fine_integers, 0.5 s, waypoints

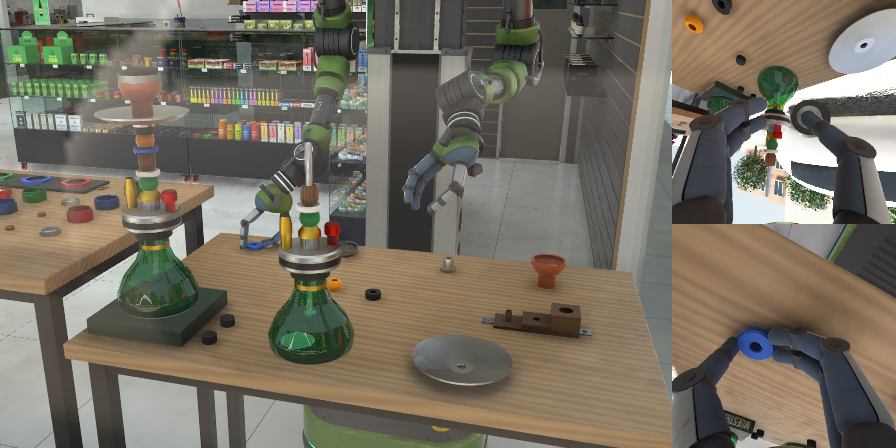R 186 -306 704, 22 -11 -97, -47 86 -20, 34, tips 0 -57 145, 12 -7 134, -12 -6 135. L 473 123 931, 49 -41 -77, 64 77 0, 37, tips 0 28 146, 12 -27 147, -12 -26 147. Base. Camera 1652 321 1277, -91 -28 -31, -29 96 0
18634,-30571,70430,-7566,28469,-2365,3365,0,-5716,14520,1151,-679,13414,-1152,-605,13497,47260,12345,93123,8439,23212,-3085,3703,0,2761,14560,1151,-2664,14668,-1151,-2640,14669,0,0,0

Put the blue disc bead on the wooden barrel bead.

18667,-30553,72567,-7557,28456,-2360,1799,0,-5002,14601,1152,-957,13244,-1152,-828,13368,47250,12348,93135,8439,23210,-3085,3676,0,2769,14555,1152,-2676,14662,-1151,-2585,14657,-1,2,0
